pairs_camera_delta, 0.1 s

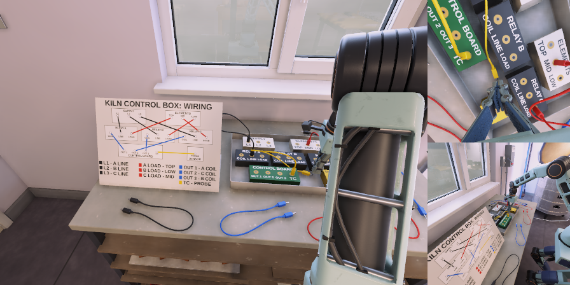R 367 92 745, 3 71 70, 25 -68 69, 0. Base. Camera 588, 0 -77 -63

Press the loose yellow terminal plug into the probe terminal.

position x=+8 y=-18 z=-10 rotation rx=-1.5 ry=-0.9 rz=-2.0 | base forward=+0 left=+0 turn_left=+0.0
